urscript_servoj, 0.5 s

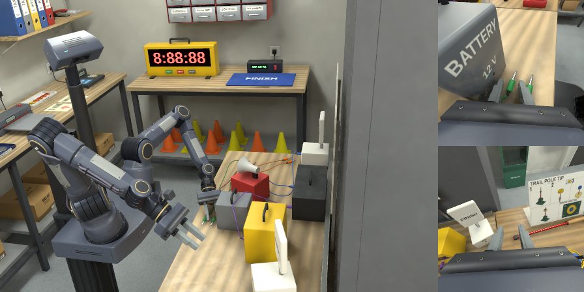R joints 53 1 39 120 75 -7 86, 505 -359 1151, 81 -14 -57, -17 -98 0, 32. L joints 75 67 40 115 -15 19 62, 373 198 817, 29 -74 -61, -95 -27 -12, 32. Torso joints 587. Base. Camera 873 -1304 1957, -25 86 -45, 97 24 -8
servoj([0.9264, 0.0221, 0.6725, 2.0987, 1.3068, -0.1252, 1.4949]) # right
rq_move(181) # right
servoj([1.3056, 1.1711, 0.7064, 2.0119, -0.2641, 0.3273, 1.0895]) # left
rq_move(182) # left
set_torso([0.587])
set_base([0.000, 0.000, 0.0000])

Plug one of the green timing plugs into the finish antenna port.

servoj([0.9260, 0.0236, 0.6728, 2.0979, 1.3072, -0.1264, 1.4941]) # right
servoj([1.3052, 1.1701, 0.7062, 2.0135, -0.2635, 0.3268, 1.0906]) # left
rq_move(255) # left
